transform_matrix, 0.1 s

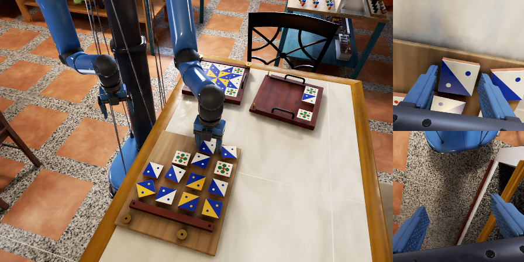R 312 -68 1022, 0 0 -100, 0 100 0, 94. L 577 236 1049, 0 0 -100, 49 87 0, 61. Base. Camera 1154 64 1793, -65 15 -74, 21 98 1
right matrix: -1.000 0.000 0.000 0.312 0.000 1.000 0.000 -0.068 0.000 0.000 -1.000 1.022; gripper: 0.094
left matrix: -0.870 0.493 0.000 0.577 0.493 0.870 -0.002 0.236 -0.001 -0.002 -1.000 1.049; gripper: 0.061
base: 0.000 0.000 0.000

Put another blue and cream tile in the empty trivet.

left matrix: -0.870 0.493 0.000 0.577 0.493 0.870 -0.002 0.236 -0.001 -0.001 -1.000 1.047
